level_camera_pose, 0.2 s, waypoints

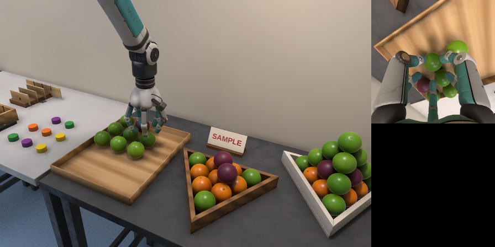R -113 473 804, 0 100 0, -95 0 31, 57, tips 0 -36 147, 35 -12 147, 21 30 147, -22 29 146, -35 -11 146. Base. Camera 1404, 2 49 87, 100 -4 0
R472618451500600500405500531057t500500500i500500500m500500500r500500500l500500500 B500500500

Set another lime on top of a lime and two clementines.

R472618451500600500405500530057
